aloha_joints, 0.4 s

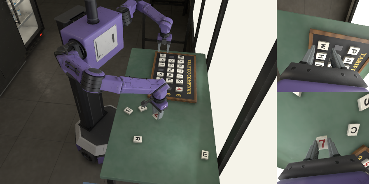R joints 104 25 59 86 -52 -78 6, 544 -111 874, 0 0 -100, -94 34 0, 32. L joints 104 115 67 138 45 106 105, 295 409 892, 0 0 -100, 91 40 0, 51. Torso joints 741. Base. Camera 896 -861 1896, -37 59 -72, 84 54 1
[1.820, 2.006, 1.163, 2.405, 0.780, 1.852, 1.825, 0.55, 1.820, 0.436, 1.023, 1.503, -0.911, -1.365, 0.113, 0.34, 0.741, 0.000, 0.000, 0.000]

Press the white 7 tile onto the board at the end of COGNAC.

[1.820, 2.006, 1.163, 2.405, 0.780, 1.851, 1.825, 0.55, 1.737, 0.313, 1.169, 1.460, -0.939, -1.477, -0.371, 0.00, 0.741, 0.000, 0.000, 0.000]
